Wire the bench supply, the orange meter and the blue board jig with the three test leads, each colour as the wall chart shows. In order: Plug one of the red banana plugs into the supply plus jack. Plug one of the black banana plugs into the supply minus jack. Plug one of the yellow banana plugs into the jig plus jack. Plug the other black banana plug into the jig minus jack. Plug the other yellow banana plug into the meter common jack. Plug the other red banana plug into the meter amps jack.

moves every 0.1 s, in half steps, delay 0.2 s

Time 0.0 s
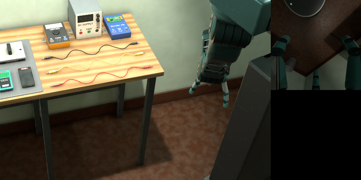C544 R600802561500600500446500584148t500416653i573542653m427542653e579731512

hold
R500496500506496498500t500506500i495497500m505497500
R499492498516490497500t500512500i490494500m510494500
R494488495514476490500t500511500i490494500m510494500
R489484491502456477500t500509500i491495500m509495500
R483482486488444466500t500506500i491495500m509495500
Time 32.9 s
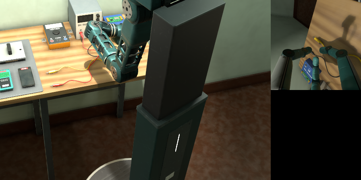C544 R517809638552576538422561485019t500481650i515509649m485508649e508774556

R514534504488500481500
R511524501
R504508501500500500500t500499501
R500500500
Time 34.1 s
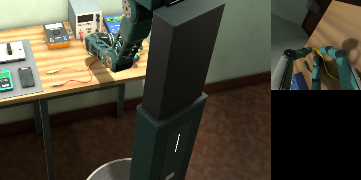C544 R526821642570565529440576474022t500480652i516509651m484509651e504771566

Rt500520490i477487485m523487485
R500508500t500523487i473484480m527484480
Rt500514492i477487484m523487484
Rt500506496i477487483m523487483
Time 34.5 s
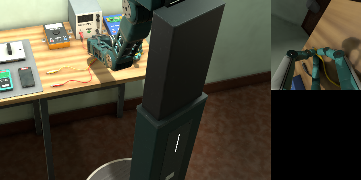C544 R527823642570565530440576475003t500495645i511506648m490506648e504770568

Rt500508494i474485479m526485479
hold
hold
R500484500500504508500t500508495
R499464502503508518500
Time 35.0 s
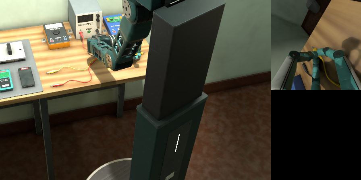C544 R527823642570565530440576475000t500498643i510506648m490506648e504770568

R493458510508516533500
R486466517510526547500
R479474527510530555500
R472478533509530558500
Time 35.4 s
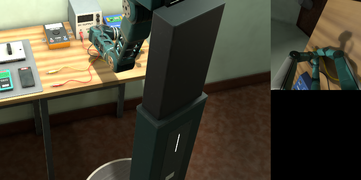C544 R526817643559576526425564484000t500499643i510506648m490506648e506771566

R466476541509530558500
R463474544509528558500
R458472550510528557500
R455472553510530557500
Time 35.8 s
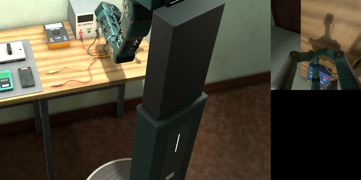C544 R518812651527594522404526506000t500499643i510506648m490506648e506768575

R454472551509530558500
R458474548509528558500
R464478542509528558500
R470482534509530560500
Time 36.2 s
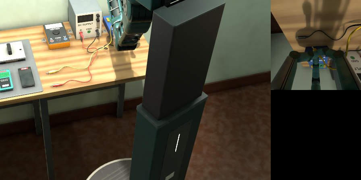C544 R508807662491596527406483528000t500499643i510506648m490506648e508762587

R475488528511530559500
R478496523510528555500
R487514512508520541500
R497530503505512526500
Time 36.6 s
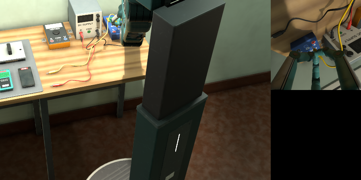C544 R500803670459582540430443544000t500499643i510506648m490506648e514760591

R500524500502506514500
hold
hold
hold
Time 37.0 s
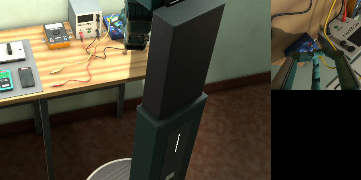C544 R499807671449573546445431548000t500499643i510506648m490506648e518762588

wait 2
R500504500
R500510500502498499500
R499512498
R499510498
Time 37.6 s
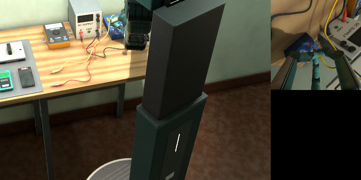C544 R499807671449573546445431548000t500499643i510506648m490506648e518762588

R500508500
R500508500
R500510500
R500510500
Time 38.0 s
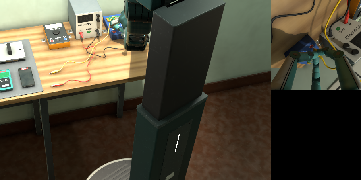C544 R499810671449572546445431547000t500499643i510506648m490506648e518762587

R500510500
R500510500t500507495
R500508500498500499500
hold
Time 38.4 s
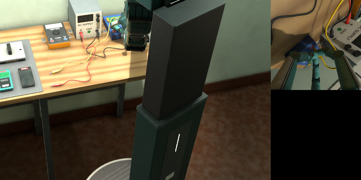C544 R499811671448572546445431546000t500499643i510506648m490506648e518762587

Rt500509495i472484479m527484479
hold
R500506500
R498512501t500509494i472484478m528484478
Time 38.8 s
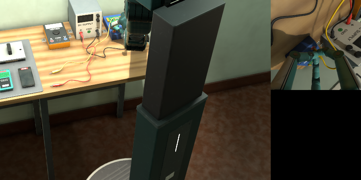C544 R499811671449573545444431547000t500499644i510506649m490506649e518762587

R498516501
R500522500
R500524500i472484477
R499526498
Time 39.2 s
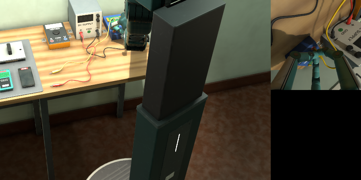C544 R499812671448572546445431546000t500500644i510506649m490506649e518762587

R499526498498500499500
hold
R498518501
hold
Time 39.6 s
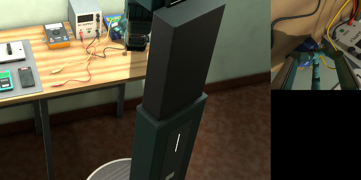C544 R499813671448572546445430546000t500500644i510506649m490506649e518762587

Rt500508494i474485480m525485480
R498514501t500504498i487493493m512493493
R498508501t500499500i500500501m500500501
R498502501i501500500m499500500
R497496503t500499500i502501500m499501500
R497494503t500498499m498501499
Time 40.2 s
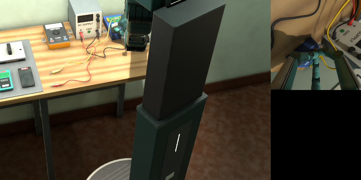C544 R499814671448572546445431546000t500499645i510506650m490506649e518762587

R497492503t500497500i503502500m497502500
Rt500497500i503502500m497502500
hold
Rt500498501
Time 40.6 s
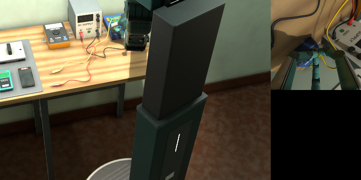C544 R499813671449573545444431547006t500496644i513507650m487507649e518762587

Rt500491504i502501501m498501501
R501498498t500488506i503502502m496502502
R510482491499498498500t500484505i507504502m493504502
R521460479500496494500t500488504m494504502
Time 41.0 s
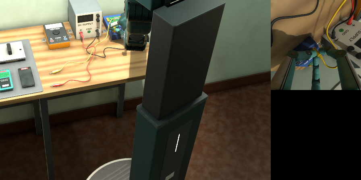C544 R499813671449573545444431547012t500492646i515509650m485509650e518762587

R526452476500486477500i505503501
R526460476498474457500
R518478482496466445500t500498501
R511498486497464438500
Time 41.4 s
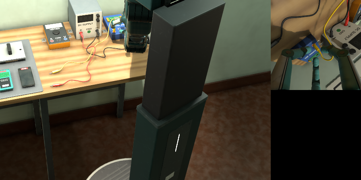C544 R503806668452577543437436544033t500476652i522512652m479512652e518763586

R509510489499464438500t500499500
R511516488499464438500
R513518486497462438500
R514520483497464438500
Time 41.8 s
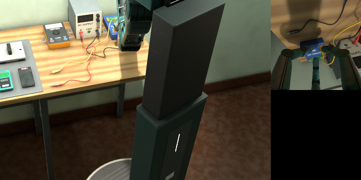C544 R507804664479592533408471524035t500474653i523513652m478513652e511763586

R515522481499464438500
R513522482499464440500t500501500m501500500
R512520484499464440500i499500500
R513520486499464440500t500508497i490494496m510494496
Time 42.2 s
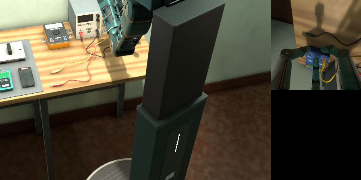C544 R511809661515594530401516497035t500474652i523513652m478513652e505765580

R511518486499464440500t500503500i498499500m502499500
R507516490499464440500t500504499i495497498m505497498
R507516494498470451500t500497502i503502502m497502502
R506516498498478465500t500502499i497498499m503498499
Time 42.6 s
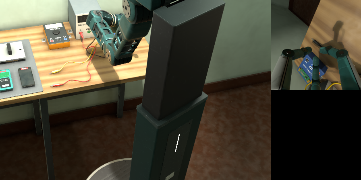C544 R515812658546581537423557472024t500479651i517510650m484510650e503769572

R502510501501488481500t500498501i503502502m497502502
Ri501501501
Rt500499501
R502500499500500500500
